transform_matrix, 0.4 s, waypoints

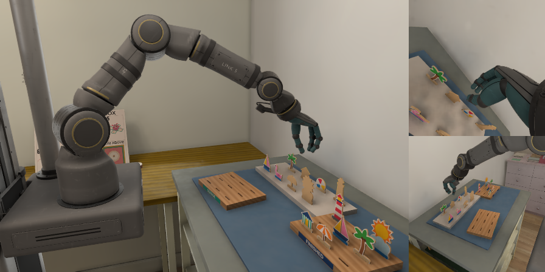R 634 25 117, 7 -11 -99, 99 8 6, 14, tips 13 26 104, 18 52 105, 3 53 105. Base. Camera 198 -697 396, 19 94 -28, 98 -21 -4
matrix: -0.073 0.995 0.070 0.634 0.991 0.080 -0.110 0.025 -0.115 0.061 -0.991 0.117; gripper: 0.014; thumb: 0.013 0.026 0.104; index: 0.018 0.052 0.105; middle: 0.003 0.053 0.105
base: 0.000 0.000 0.000

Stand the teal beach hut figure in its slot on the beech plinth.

matrix: -0.070 0.994 0.083 0.640 0.983 0.083 -0.164 0.030 -0.170 0.070 -0.983 0.068; gripper: 0.013; middle: 0.004 0.053 0.105
